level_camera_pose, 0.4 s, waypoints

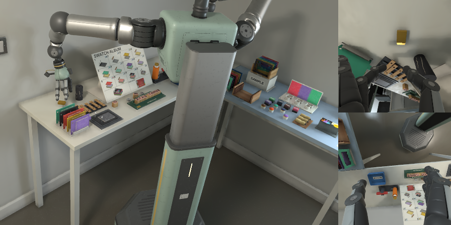R 283 708 1830, 0 100 0, -66 0 -76, 126, tips 0 -75 145, 23 74 147, 0 74 147, -23 74 147. L -407 983 1613, 30 95 -7, 9 5 99, 36, tips 0 28 145, 23 -101 131, 0 -26 147, -23 -97 134. Base. Camera 1074, 8 54 84, 99 -15 0
R571677708500600500434500424126t500500500i500500500m500500500r500500500 L398746653530595493509505599036t500500500i500500500m500500500r500500500 B500500500

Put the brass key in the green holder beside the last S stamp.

L386754654535594494523498597036i500498498r500496497
